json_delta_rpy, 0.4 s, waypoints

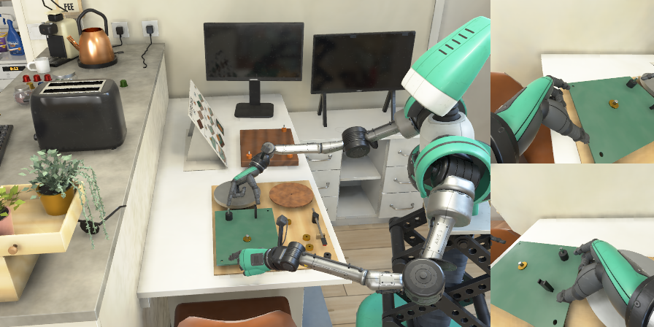R 683 -18 66, -20 69 -69, 96 28 1, 62, tips 15 -5 124, 15 101 125, 6 43 74, -10 40 66, -21 39 59. L 600 271 63, 20 -69 -70, -96 -28 -1, 72, tips 15 12 123, 15 -105 123, 6 -43 75, -10 -40 66, -21 -39 60. Base. Camera 359 1374 1034, 19 -85 -49, -98 -21 -2

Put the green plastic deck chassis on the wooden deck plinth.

{"right": {"position": {"x": -6.5, "y": 2.1, "z": 6.3}, "rotation": {"roll": -1.6, "pitch": -0.3, "yaw": 0.0}, "grip": 0.34, "thumb": {"thumb_x": 0.1, "thumb_y": 23.2, "thumb_z": 0.2}, "index": {"index_x": -0.2, "index_y": -19.9, "index_z": 0.3}, "middle": {"middle_x": 0.0, "middle_y": 0.0, "middle_z": 0.1}, "ring": {"ring_x": 0.0, "ring_y": -0.4, "ring_z": -0.5}, "little": {"little_x": -0.4, "little_y": 0.2, "little_z": -0.1}}, "left": {"position": {"x": 2.6, "y": 20.7, "z": -11.8}, "thumb": {"thumb_x": 0.7, "thumb_y": -0.9, "thumb_z": -0.2}, "index": {"index_x": 0.6, "index_y": -0.3, "index_z": 0.8}, "middle": {"middle_x": -0.1, "middle_y": 0.4, "middle_z": -0.3}, "ring": {"ring_x": -0.1, "ring_y": -0.1, "ring_z": -0.2}, "little": {"little_x": 0.2, "little_y": 0.1, "little_z": 0.0}}}
